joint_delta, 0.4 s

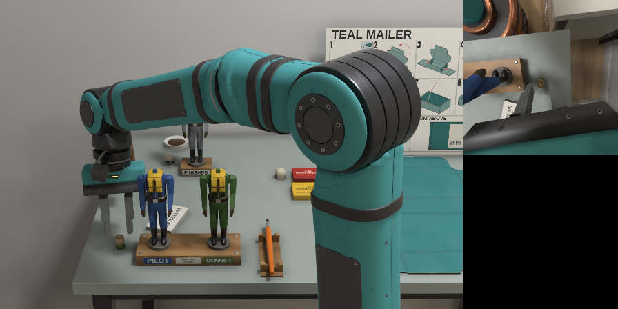R joints -2 2 111 7 77 33, 611 46 44, -18 11 -98, 54 84 0, 30. Base. Camera -282 534 718, 67 -58 -46, -65 -76 0

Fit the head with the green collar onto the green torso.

R498501518500477505500 B500500500
